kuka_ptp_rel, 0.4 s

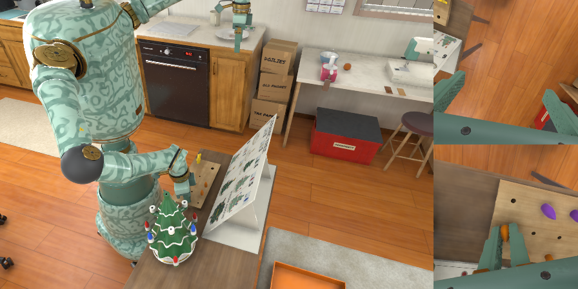R joints 64 53 -101 103 73 -65 64, 401 -259 30, 14 6 -99, -29 96 2, 12. L joints 119 37 -103 81 149 -117 83, 517 230 429, 0 0 -100, 0 100 0, 110. Torso joints 413. Base. Camera 585 -862 824, -10 75 -65, 99 15 2

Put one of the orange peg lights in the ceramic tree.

R: PTP_REL {A1 1.21, A2 0.87, A3 0.25, A4 1.77, A5 1.37, A6 -1.62, A7 0.54}
R: GRIP(8.6)
L: PTP_REL {A1 0.03, A2 0.05, A3 0.00, A4 0.09, A5 0.00, A6 0.01, A7 0.04}
